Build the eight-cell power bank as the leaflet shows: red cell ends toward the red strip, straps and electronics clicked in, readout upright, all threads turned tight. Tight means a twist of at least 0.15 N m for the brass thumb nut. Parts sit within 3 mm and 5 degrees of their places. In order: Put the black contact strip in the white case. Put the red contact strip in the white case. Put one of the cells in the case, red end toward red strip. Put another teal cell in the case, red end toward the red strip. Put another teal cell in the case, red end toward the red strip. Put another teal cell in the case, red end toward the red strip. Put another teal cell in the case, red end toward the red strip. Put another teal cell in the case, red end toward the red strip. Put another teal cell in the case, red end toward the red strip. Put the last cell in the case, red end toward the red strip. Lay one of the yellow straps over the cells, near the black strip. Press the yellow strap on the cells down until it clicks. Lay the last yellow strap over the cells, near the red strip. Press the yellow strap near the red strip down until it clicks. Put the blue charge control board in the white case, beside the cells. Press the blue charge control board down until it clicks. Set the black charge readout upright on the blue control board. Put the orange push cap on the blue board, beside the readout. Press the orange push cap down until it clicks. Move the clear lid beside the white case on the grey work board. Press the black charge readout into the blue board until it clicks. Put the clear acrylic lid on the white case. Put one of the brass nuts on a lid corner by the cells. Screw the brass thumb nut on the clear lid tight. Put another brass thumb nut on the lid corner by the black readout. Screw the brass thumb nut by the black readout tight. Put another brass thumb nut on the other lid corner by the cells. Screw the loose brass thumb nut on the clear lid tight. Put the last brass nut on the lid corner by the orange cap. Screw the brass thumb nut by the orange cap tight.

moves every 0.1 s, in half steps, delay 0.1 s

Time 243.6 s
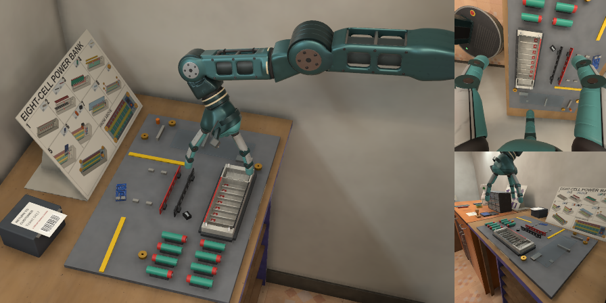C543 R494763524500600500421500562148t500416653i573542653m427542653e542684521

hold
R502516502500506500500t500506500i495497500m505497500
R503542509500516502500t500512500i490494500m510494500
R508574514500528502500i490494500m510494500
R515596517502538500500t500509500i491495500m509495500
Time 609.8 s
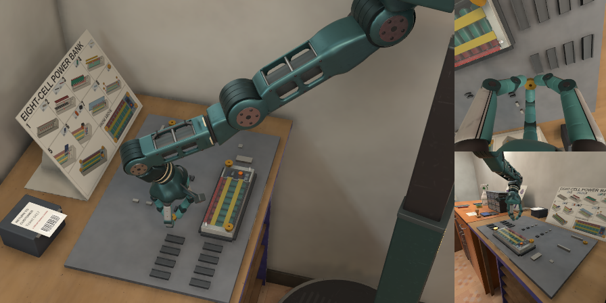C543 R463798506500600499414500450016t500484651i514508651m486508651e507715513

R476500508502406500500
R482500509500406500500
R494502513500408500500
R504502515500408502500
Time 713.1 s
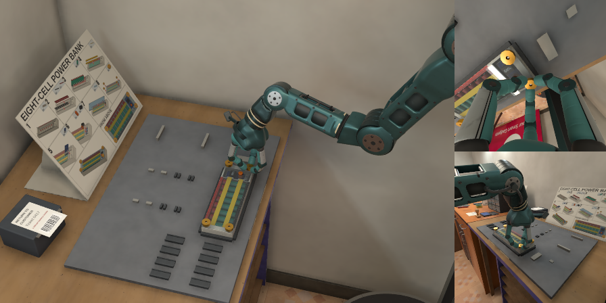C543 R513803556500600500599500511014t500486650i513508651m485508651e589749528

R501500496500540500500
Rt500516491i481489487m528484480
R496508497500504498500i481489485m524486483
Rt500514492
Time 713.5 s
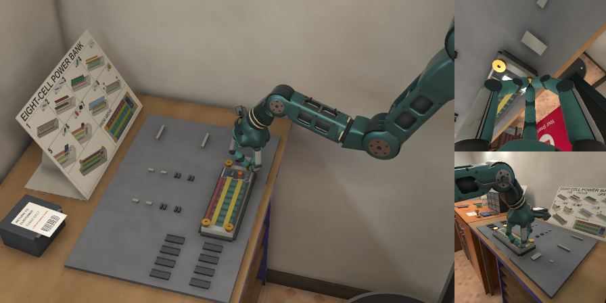C543 R514802557499600500598501482008t500489649i509505649m487507650e590750526

Rt500513492i481489485m523487483
Rt500503497i491495493m513493491
Rt500482503i513508502m491505500
Rt500467504i529517504m475515502
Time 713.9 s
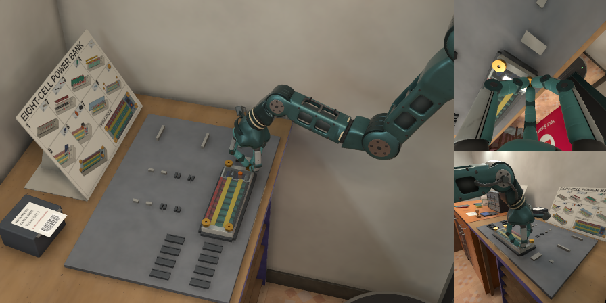C543 R514802557499600500598501481008t500489649i509505649m487507650e591750525

Rt500463505i533519504m470517503
Rt500477501i523513502m475514502
Rt500492500m489506500
R500500500t500493500i502501500m498501500
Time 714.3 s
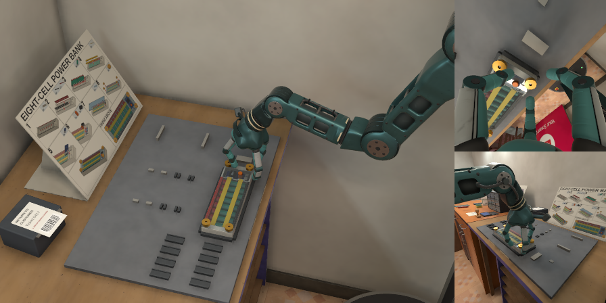C543 R513803556500600500598500481069t500459652i538522652m462522652e591750525

R498496500t500493501
R496476501
R498452500t500493501
R509426497
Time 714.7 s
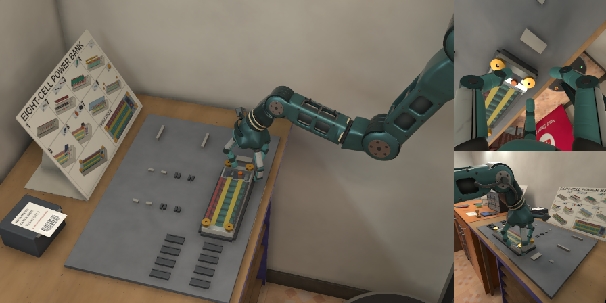C543 R514802556500600500598500481075t500455652i540523652m460523652e591750525

R526416490t500499500
R545418483t500503500
R559430477
R555446477
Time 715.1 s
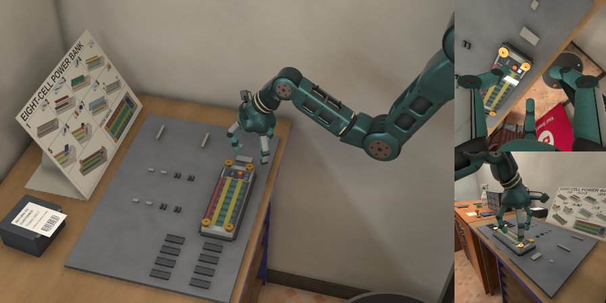C543 R518785554499600500598501481078t500451653i540523652m460523652e592750525

R544462481
R524480490
hold
hold
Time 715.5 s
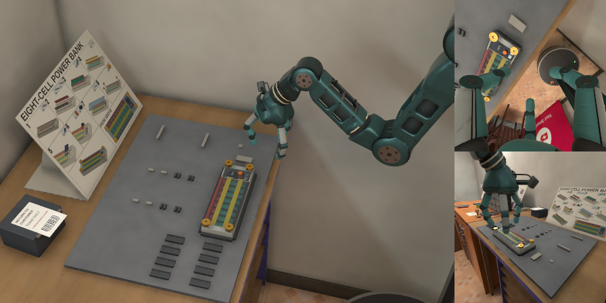C543 R527777551499600500598501481076t500453653i540523652m460523652e597752523

hold
hold
hold
hold
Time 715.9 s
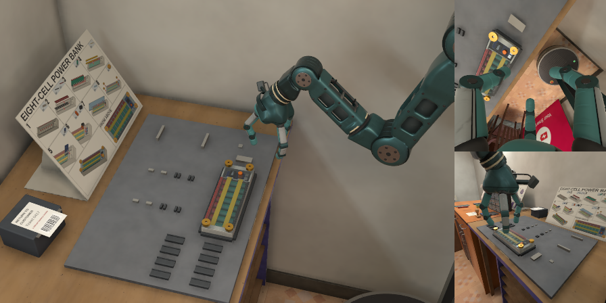C543 R527777551500600500598500481076t500453653i540523652m460523652e596752523

hold
hold
hold
hold
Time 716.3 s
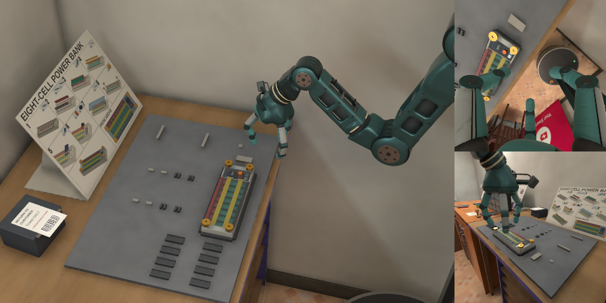C543 R527777551500600500598500481076t500453653i540523652m460523652e596752523

hold
hold
hold
hold
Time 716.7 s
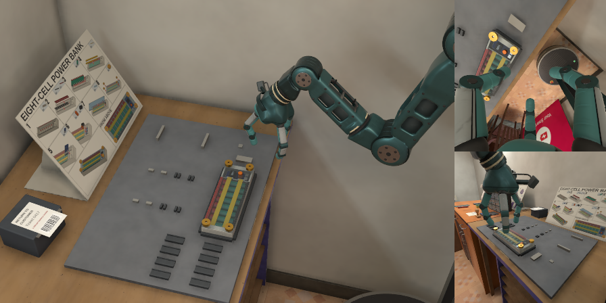C543 R527777551500600500598500481076t500453653i540523652m460523652e596752523

done
